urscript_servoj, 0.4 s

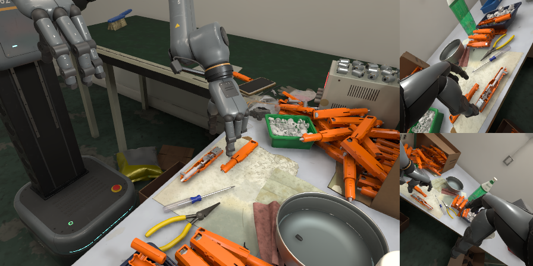R joints 60 65 -31 123 65 -98 60, 559 -175 1036, 0 0 -100, 100 0 0, 96, tips 17 -13 122, 29 106 123, 6 107 125, -18 107 121. L joints 102 44 -116 85 85 -26 46, 711 65 818, 0 0 -100, -90 44 0, 48, tips 17 -2 124, 28 -90 125, 6 -44 75, -13 -40 67. Torso joints 518. Camera 956 -388 1192, -46 67 -57, 82 58 2
servoj([1.0411, 1.1360, -0.5338, 2.1549, 1.1278, -1.7116, 1.0402]) # right
rq_move(0) # right
set_thumb([0.017, -0.013, 0.122]) # right
set_index([0.029, 0.106, 0.123]) # right
set_middle([0.006, 0.107, 0.125]) # right
set_ring([-0.018, 0.107, 0.121]) # right
servoj([1.7820, 0.7647, -2.0257, 1.4779, 1.4827, -0.4545, 0.7985]) # left
rq_move(127) # left
set_thumb([0.017, -0.002, 0.124]) # left
set_index([0.028, -0.090, 0.125]) # left
set_middle([0.006, -0.044, 0.075]) # left
set_ring([-0.013, -0.040, 0.067]) # left
set_torso([0.518])

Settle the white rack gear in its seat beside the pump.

servoj([1.8072, 0.7426, -2.0567, 1.5169, 1.3181, -0.5296, 1.1213]) # left
rq_move(191) # left
set_thumb([0.017, -0.019, 0.124]) # left
set_index([0.026, -0.072, 0.125]) # left
set_middle([0.006, -0.043, 0.074]) # left
set_ring([-0.013, -0.041, 0.066]) # left
